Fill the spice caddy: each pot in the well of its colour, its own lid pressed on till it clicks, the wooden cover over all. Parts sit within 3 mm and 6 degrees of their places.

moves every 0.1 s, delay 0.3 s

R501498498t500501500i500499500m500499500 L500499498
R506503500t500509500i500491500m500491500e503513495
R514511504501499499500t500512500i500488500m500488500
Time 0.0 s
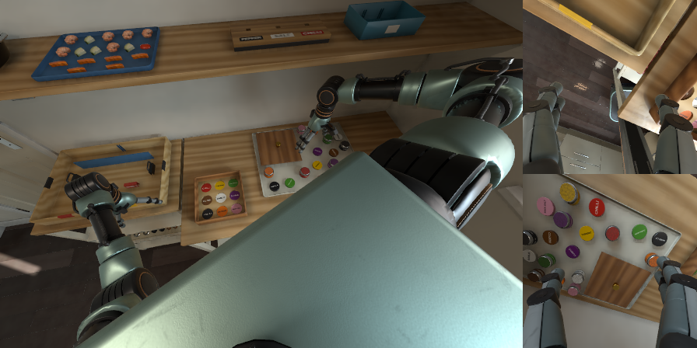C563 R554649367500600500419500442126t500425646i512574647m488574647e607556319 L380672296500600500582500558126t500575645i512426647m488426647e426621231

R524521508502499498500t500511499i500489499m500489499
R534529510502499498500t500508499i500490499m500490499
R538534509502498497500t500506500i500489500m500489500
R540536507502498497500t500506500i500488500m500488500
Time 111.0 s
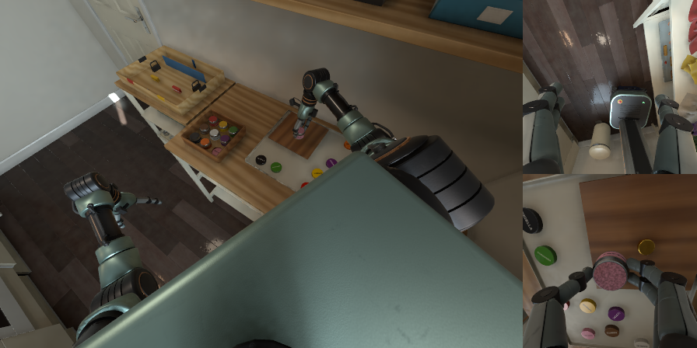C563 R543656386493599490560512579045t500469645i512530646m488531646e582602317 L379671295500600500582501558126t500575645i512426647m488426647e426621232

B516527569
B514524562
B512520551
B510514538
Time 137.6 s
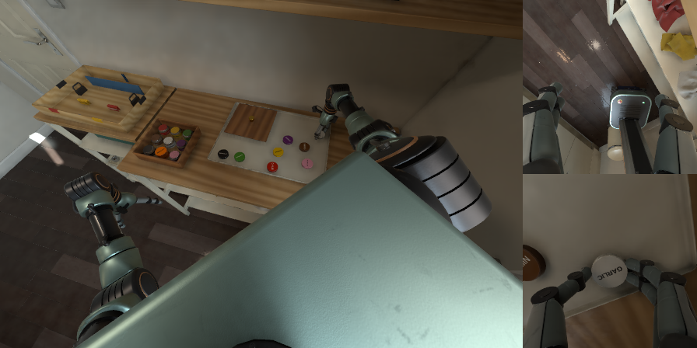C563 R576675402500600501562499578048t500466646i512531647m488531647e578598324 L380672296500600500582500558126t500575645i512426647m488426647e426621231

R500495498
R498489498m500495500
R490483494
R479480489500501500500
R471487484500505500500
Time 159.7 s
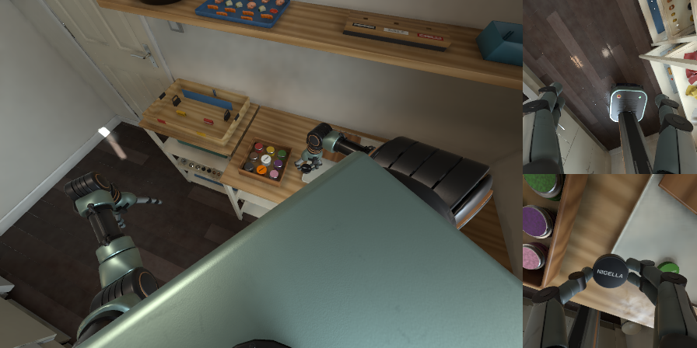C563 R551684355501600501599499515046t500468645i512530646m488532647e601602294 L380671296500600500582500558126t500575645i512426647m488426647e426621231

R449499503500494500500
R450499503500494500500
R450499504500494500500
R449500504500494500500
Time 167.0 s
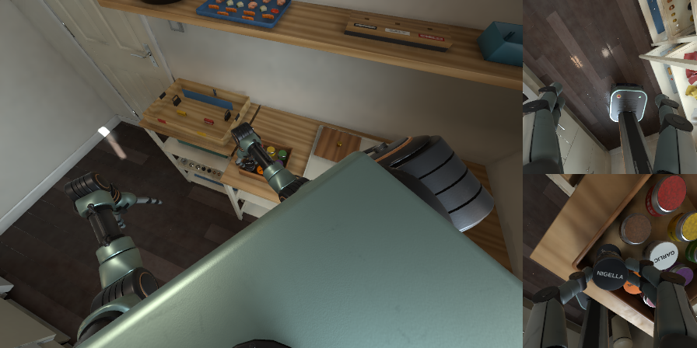C563 R485686363503600507591494541044t500469645i512529646m488531646e529625293 L380672295500600500582500558126t500575645i512426647m488426647e427621231

R500499498
hold
hold
hold
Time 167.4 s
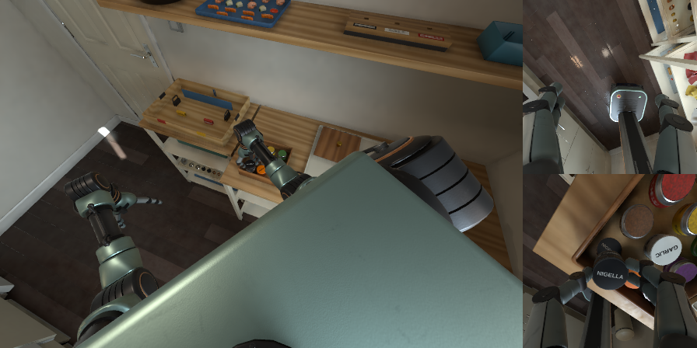C563 R485686361501600500592499540044t500469645i512529646m488532646e530624295 L380672295500600500582500558126t500575645i512426647m488426647e426621230

hold
R500499499501500498500
R500498498503500496500
R499497498504500495500
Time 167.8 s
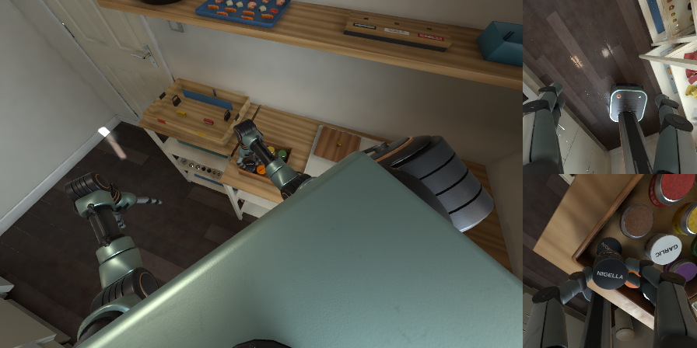C563 R485686362501600500592499540044t500469645i512529646m488532646e530624295 L380671295500600500582500558126t500575645i512426647m488426647e426621231

R500497498504500495500
hold
hold
hold
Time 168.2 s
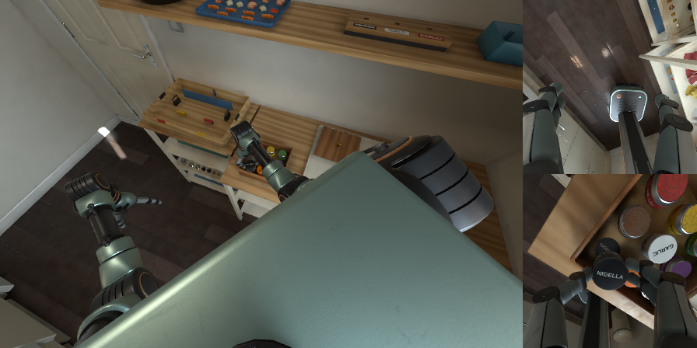C563 R485686361507600505591492540044t500469645i512529646m488531646e528624294 L380672295500600500582500558126t500575645i512426647m488426647e426621231

hold
hold
R497505506503500498500
R494511512506500497500
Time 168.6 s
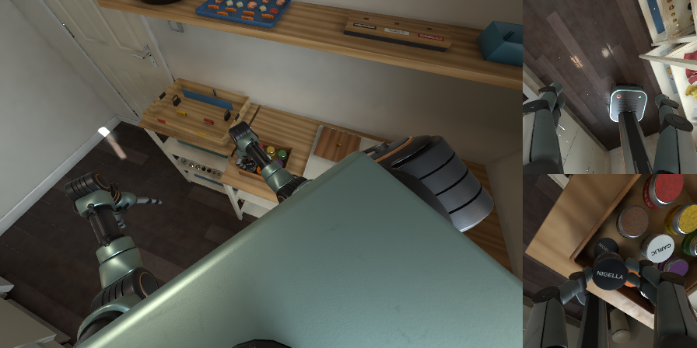C563 R485686361509599506591490540044t500469645i512529646m488531646e527624293 L380672295500600500582500558126t500575645i512426647m488426647e426621231

R494513509
R497512504502500500500
R500510501
R501507499
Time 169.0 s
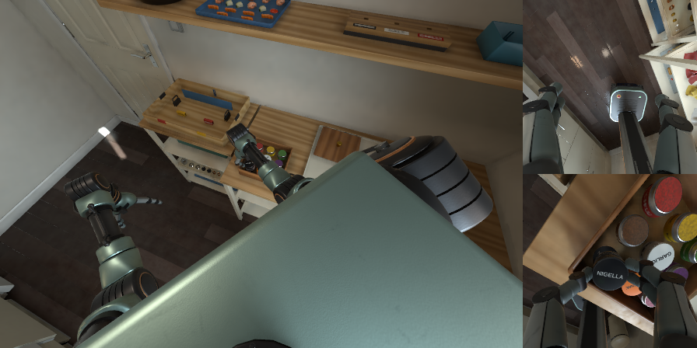C563 R484689365511599510591485539044t500469645i512529646m488531646e524623294 L380671296500600500582500558126t500575645i512426647m488426647e426621231

R501506499
R500507499
R499508500
R500510500
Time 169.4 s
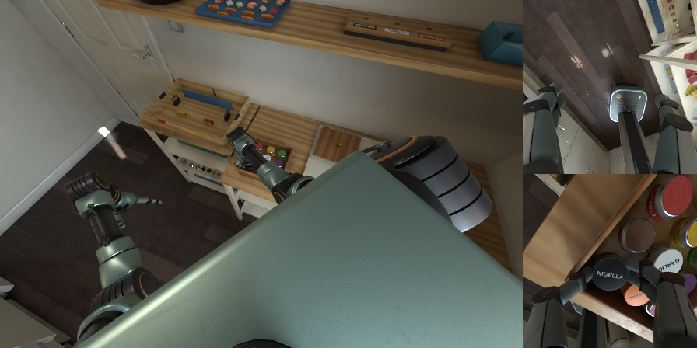C563 R483693366511599511591485539044t500469645i512529646m488531646e523623295 L380671295500600500582500558126t500575645i512426647m488426647e426621231

R499509500500500499500
hold
hold
R500502500
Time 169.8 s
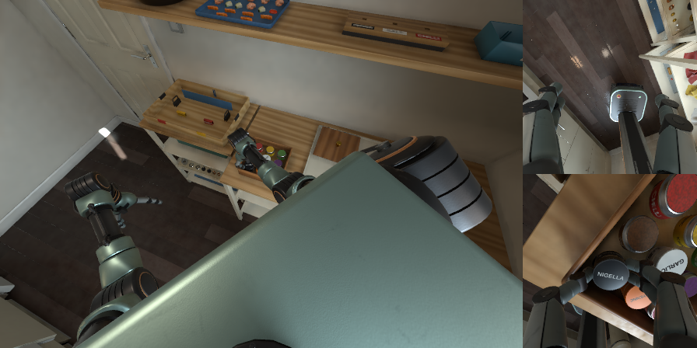C562 R483695367510599512591486540043t500470645i512529646m488532646e523622297 L380671296500600500582500558126t500575645i512426647m488426647e425621232

R500497499
R500495500498501500500
R500495500497501502500t500514497i500490498m500488498
R501494500495501504500
R502493500494500506500
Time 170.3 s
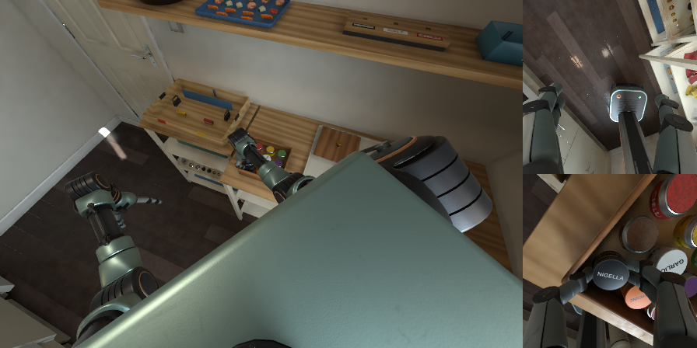C563 R483695366510599511591486540044t500469645i512529646m488532646e524623296 L380672296500600500582500558126t500575645i512426647m488426647e426621231

R502494501494500506500
R501496500495501504500
R500498500
hold
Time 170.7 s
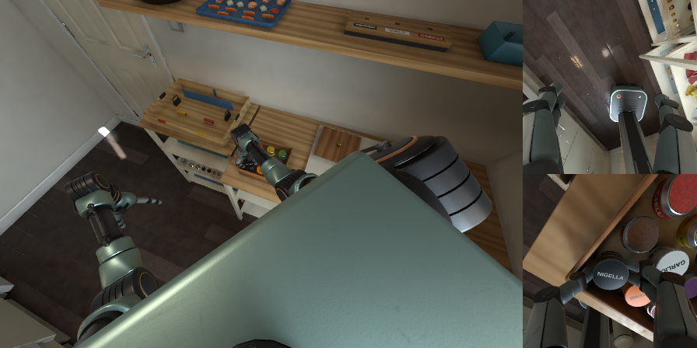C563 R484693366504600504591495540044t500469645i512529646m488532646e526622298 L380672295500600500582500558126t500575645i512426647m488426647e427621231

hold
hold
hold
hold
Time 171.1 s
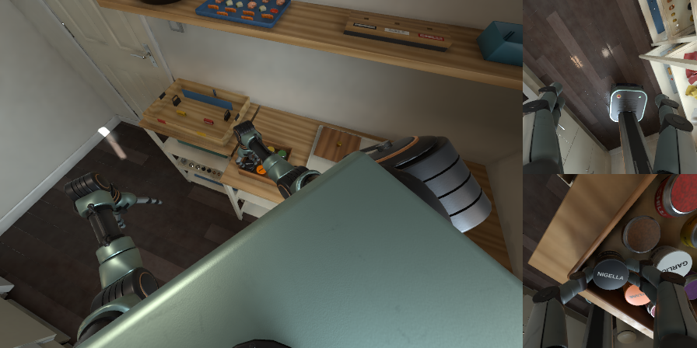C563 R483692366501600500592500539044t500469645i512529646m488532646e527621300 L380672295500600500582500558126t500575645i512426647m488426647e426621230

hold
R501500498
R501502498
R500504498
R500505499
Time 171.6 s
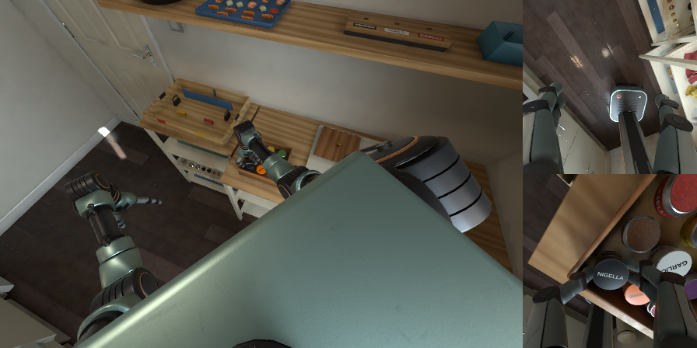C563 R483692366501600500592499539044t500469645i512529646m488532646e527621301 L380671295500600500582500558126t500575645i512426647m488426647e426621231

R500505499
R501504499
R501503499
hold
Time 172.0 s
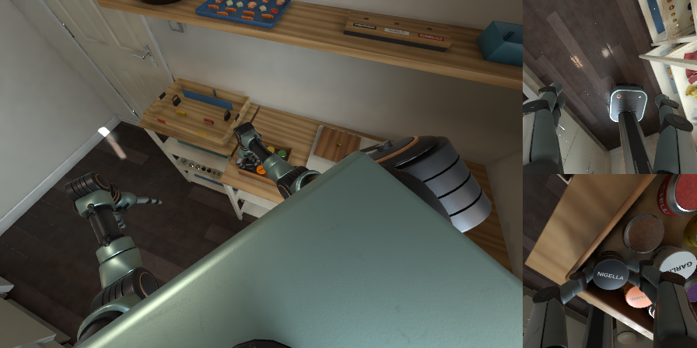C563 R483694366501600500592499539044t500469645i512529646m488532646e527621301 L380672295500600500582500558126t500575645i512426647m488426647e426621231

hold
R501500499t500507498i500495499m500494499
R501499499t500501500i500499500m500499500
Rt500499500i500502500m500501500
Rt500498500i500503500m500503500
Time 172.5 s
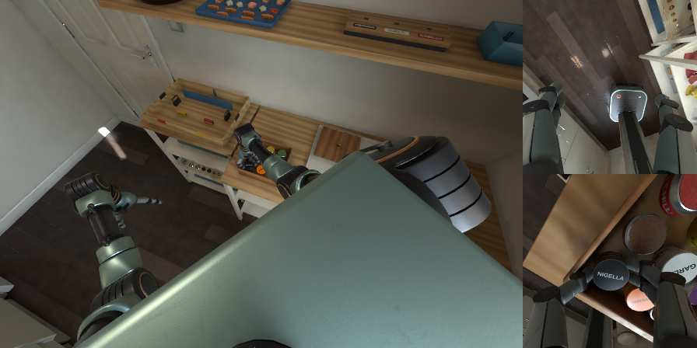C563 R483695366501600500592499539045t500469645i512529646m488532646e527621301 L380672296500600500582500558126t500575645i512426647m488426647e426621231

Rt500497500i500503500m500503500
R500496499
R500488499t500497500m500501500
R503481498500499500500m500499500
R518478496500496500500i500502500m500499500
R535480493500493500500
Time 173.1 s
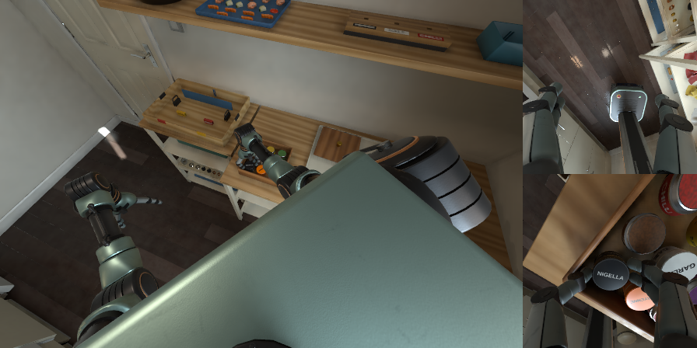C563 R484695366501600500592500539051t500466645i512532646m488535646e527621301 L380671295500600500582500558126t500575645i512426647m488426647e426621231

R547488491499484500500
R555495490499476500500
R556499490500472500500
R557500490500471500500
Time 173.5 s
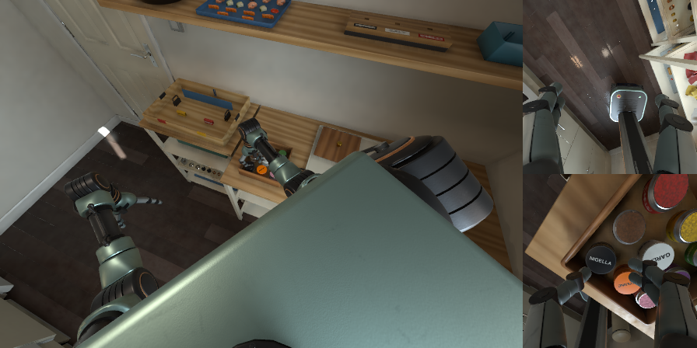C563 R491687365501600500590499544053t500464645i512534646m488535647e535624298 L381672295500600500582500558126t500575645i512426647m488426647e427621231

R555499490500472500500
R555499490500472500500
R555499490500472500500
R555499490500472500500
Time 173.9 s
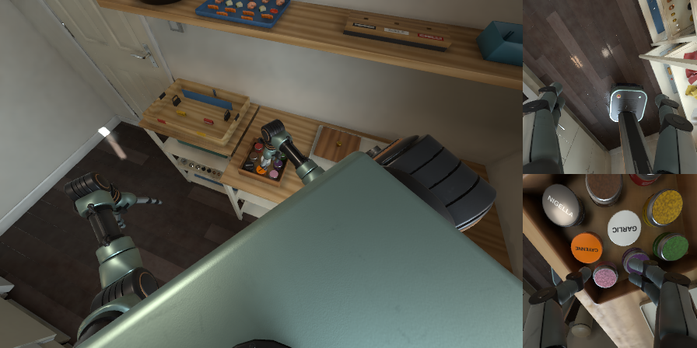C563 R514686361501600500566499575053t500464645i512534646m488535647e558626294 L380671295500600500582500558126t500575645i512426647m488426647e426621231

R556500490499471500500
R556500490499472500500
R556499490500472500500
R554498490500472500500
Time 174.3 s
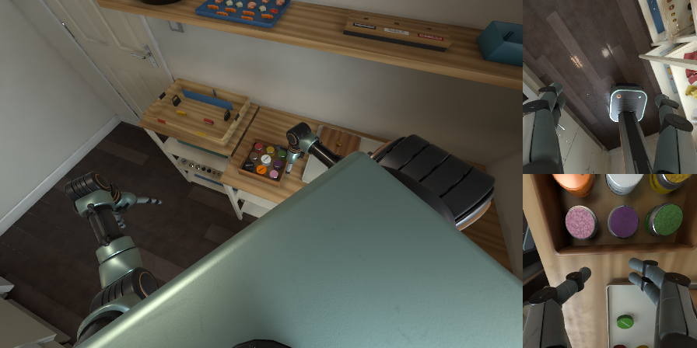C563 R538686357501600501529499596053t500464645i512534646m488535647e584617292 L380671296500600500582500558126t500575645i512426647m488426647e426621231

R555500489500472500500
R555502489500472501500
R554506490500471501500
R549511492500472500500
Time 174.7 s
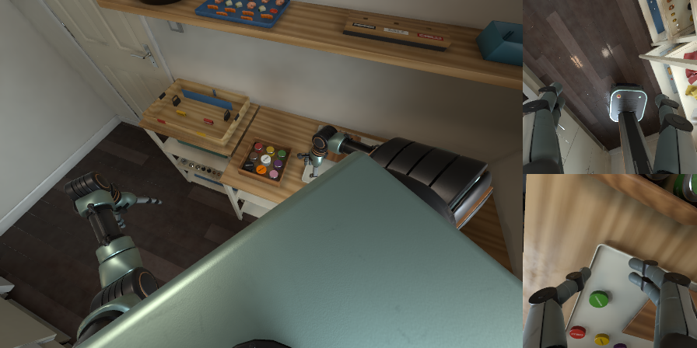C563 R562686353500600501486500599053t500464645i512534646m488535647e606595295 L380671296500600500582500558126t500575645i512426647m488426647e426621231

R537516493500477500500
R523518495500483500500
R511512496500491500500
R503503497500497500500
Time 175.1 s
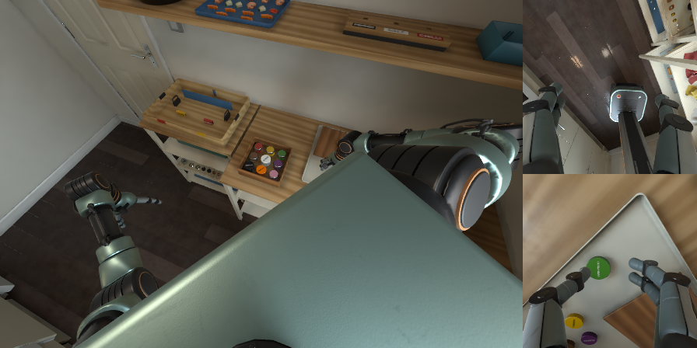C563 R585690349500600500446499584053t500464645i512534646m488535647e615574301 L380671296500600500582500558126t500575645i512426647m488426647e426621231

hold
hold
hold
hold
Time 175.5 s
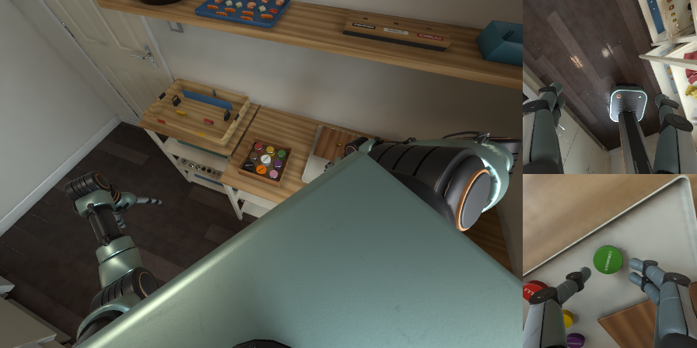C563 R591695348499600500434499575053t500464645i512534646m488535647e614579297 L380671296500600500582500558126t500575645i512426647m488426647e425621231

R498506496501500499500t500496500i500504500m500504500
R496513494
R496515495
R498513498
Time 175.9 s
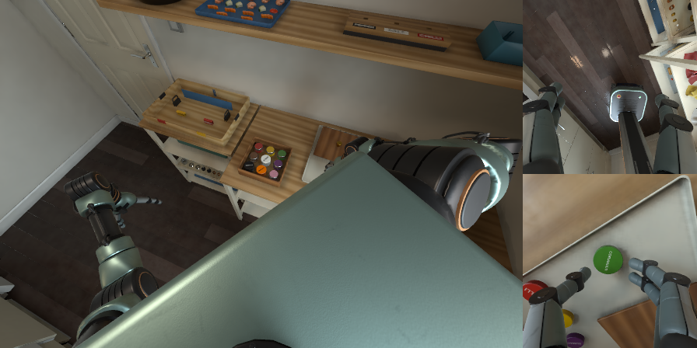C563 R591695348499600500434499575053t500464645i512534646m488535647e615579297 L380671296500600500582500558126t500575645i512426647m488426647e426621231

R499509499
R500505499
hold
hold
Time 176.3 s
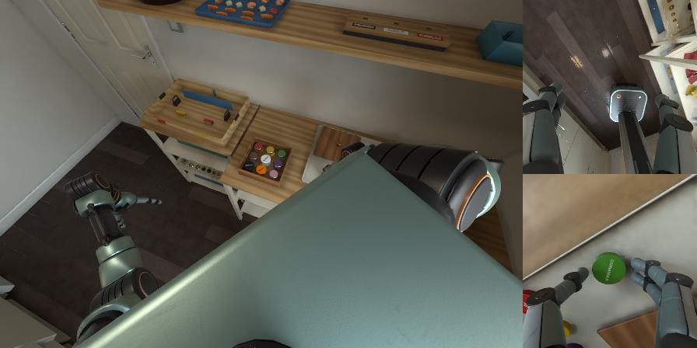C563 R590701347500600501434499575060t500461645i512538646m488538646e612589291 L380671296500600500582500558126t500575645i512426647m488426647e426621231

hold
hold
R500500498t500504500i500496500m500496500
R500502498t500512500i500488500m500488500
Rt500512500m500488500
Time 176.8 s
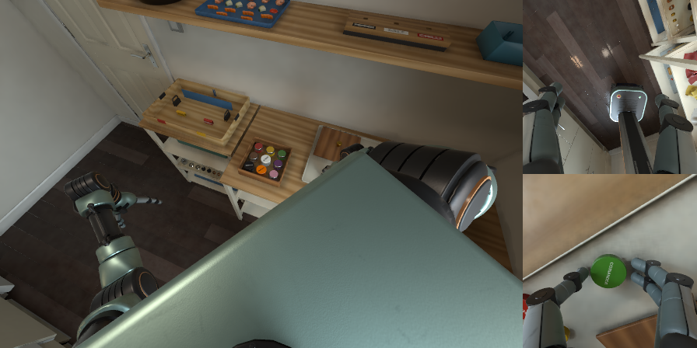C563 R590703347500600501434499575060t500461645i512538646m488538646e611591290 L380671296500600500582500558126t500575645i512426647m488426647e426621231

R501501498t500501500i500499500m500499500
Rt500503499i500500499m500498499
Rt500506498i500498499m500496499
Rt500506499
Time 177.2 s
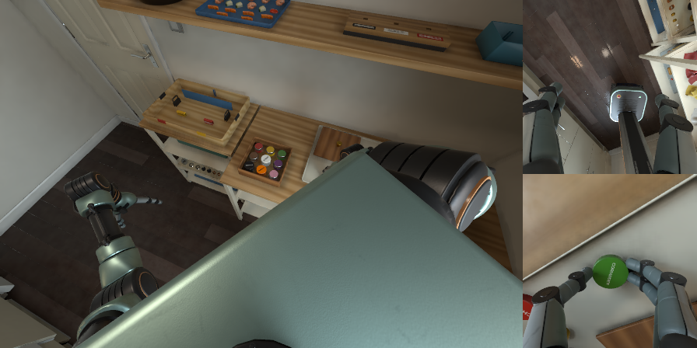C563 R590703347500600501434499575047t500467646i512530647m488533647e611592290 L380672296500600500582500558126t500575645i512426647m488426647e426621231

R500500499t500506499i500496500m500494499
R501493499
R500483500
R494470504500497500500
R486461508500492500500
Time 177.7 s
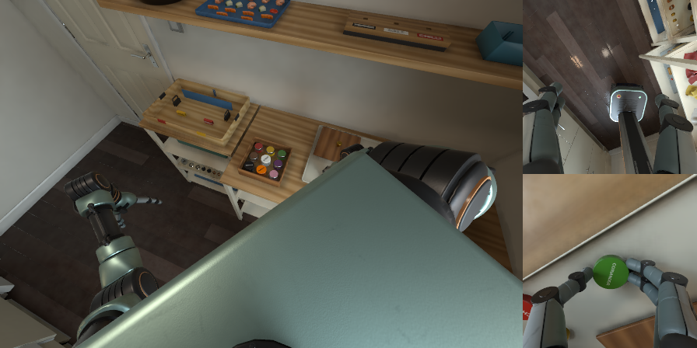C563 R590703347500600501434499575046t500468645i512530646m488533646e611592290 L380672296500600500582500558126t500575645i512426647m488426647e426621231

R475463513500486500500
R466471519500480500500
R462481523500478500500
R462490524500478501500
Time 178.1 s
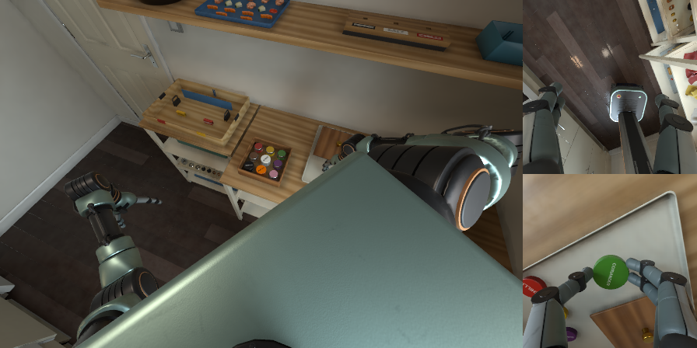C563 R586690350500600501428499569046t500468645i512530646m488533646e614577299 L380671296500600500582500558126t500575645i512426647m488426647e425621231

R460495525500477501500
R459498526500477500500
R456499527500476500500
R455499527501476499500
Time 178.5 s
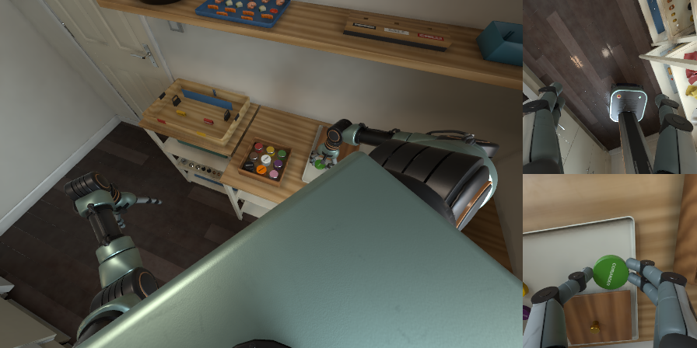C563 R570683360499600501409499542046t500468645i512530646m488533646e610585301 L380671296500600500582500558126t500575645i512426647m488426647e426621231

R455499528501476499500
R456499527501476500500
R458500527501476500500
R457502527501476500500
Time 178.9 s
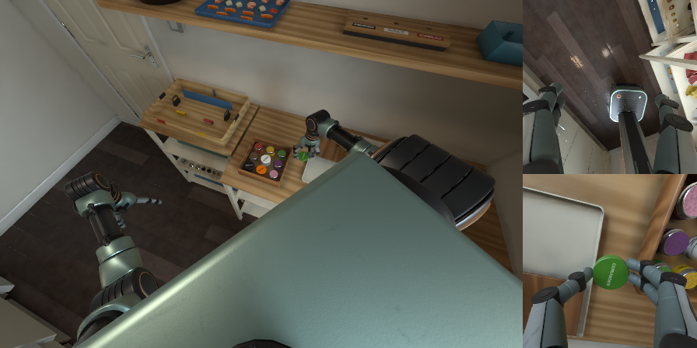C563 R551683373499600500400499507046t500468645i512530646m488533646e591607302 L380671296500600500582500558126t500575645i512426647m488426647e426621231

R463503522501480500500
R472505516501484500500
R483504510501490500500
hold
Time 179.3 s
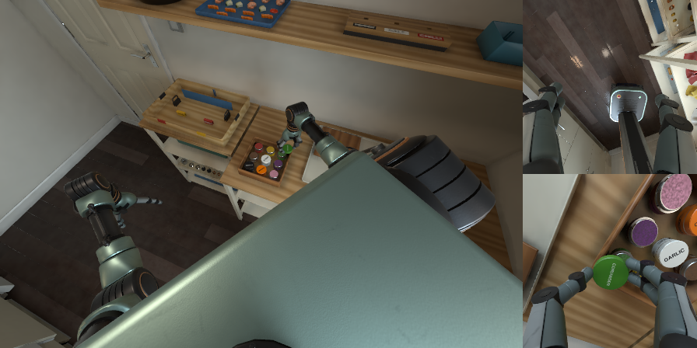C563 R532684385498600500404498472046t500468645i512530646m488533646e566615311 L380671295500600500582500558126t500575645i512426647m488426647e426621231

R500499499500499500500
hold
hold
R504504491
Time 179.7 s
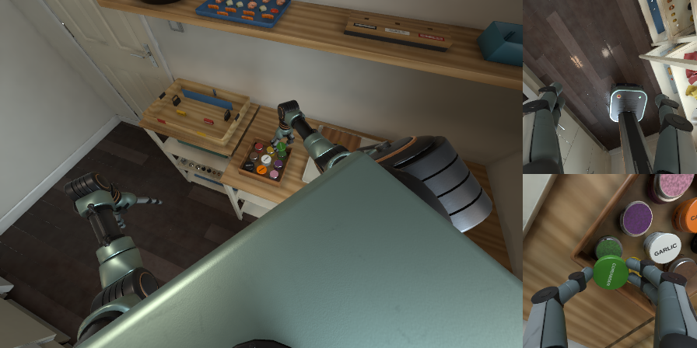C563 R527686388499600500408499460046t500468645i512530646m488533646e556615315 L380672295500600500582500558126t500575645i512426647m488426647e427621230

R507510484t500510498i500494499m500491499
R507512485t500513497i500491498m500488498
R504512492t500514497
R501510497t500514497i500490498m500487498
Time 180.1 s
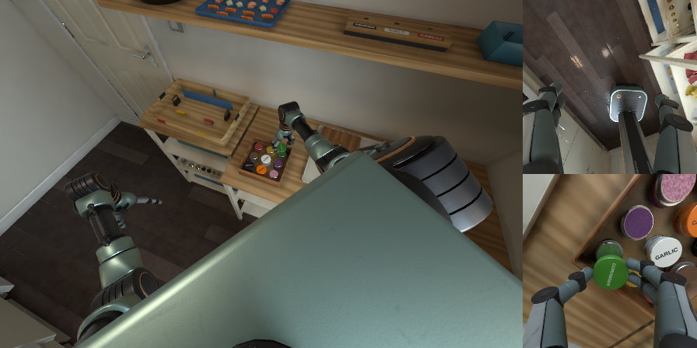C563 R528688386499600499408499460046t500468645i512530646m488533646e557615314 L380672295500600500582500558126t500575645i512426647m488426647e426621230

R500508499
R499505499
R500504499
R500504499
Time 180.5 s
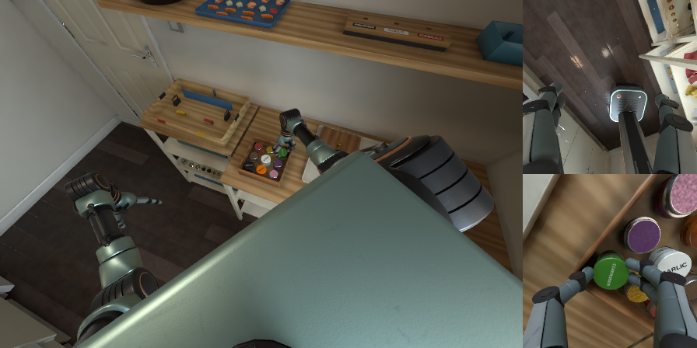C563 R529693384499600500408499460044t500469645i512529646m488532646e558617311 L380671295500600500582500558126t500575645i512426647m488426647e426621231

R500504498
R500505498
R500506498
hold
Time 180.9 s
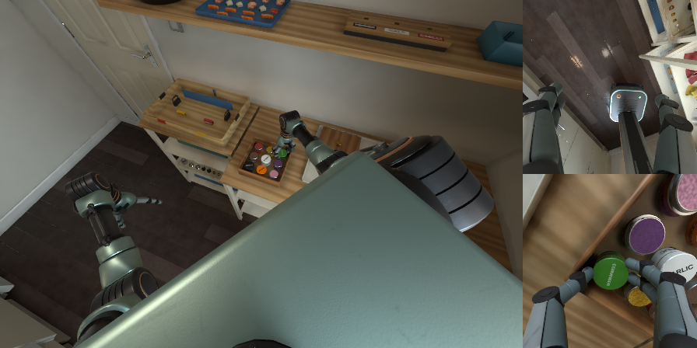C563 R529695384499600500408499460044t500469645i512529646m488532646e557617311 L380671295500600500582500558126t500575645i512426647m488426647e426621231

R501505498500500500500
R501504498
hold
Rt500511498i500494499m500491499
